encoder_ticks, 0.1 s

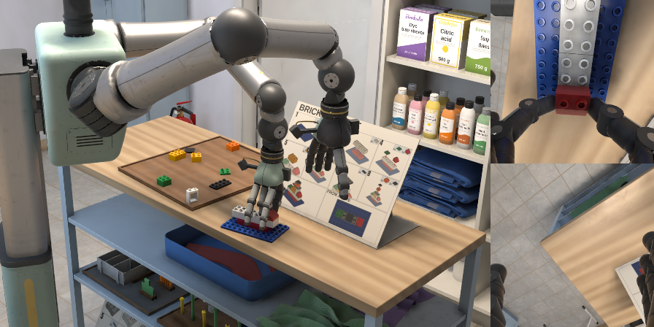R joints 132 40 -134 98 -71 29 51, 550 -303 1142, 0 0 -100, 0 100 0, 126, tips 0 -75 145, 23 74 147, 0 74 147, -23 74 147. L joints 93 5 -113 85 -67 5 32, 510 -10 925, -1 -1 -100, 75 67 -2, 26, tips 0 23 144, 23 -79 145, 0 -21 146, -23 -81 144. Torso joints 822. Base. Camera -65 -1720 1835, 26 88 -39, 96 -28 1
3548,2498,524,3164,1237,2374,2628,126,0,-75,145,23,74,147,0,74,147,-23,74,147,3106,2110,757,3018,1290,2110,2411,26,0,23,144,23,-79,145,0,-21,146,-23,-81,144,822,0,0,2048

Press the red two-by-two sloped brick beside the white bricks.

3550,2499,524,3165,1236,2374,2628,126,0,-75,145,23,74,147,0,74,147,-23,74,147,3106,2109,757,3020,1289,2110,2413,27,0,23,144,23,-79,145,0,-22,146,-23,-81,144,822,0,0,2048
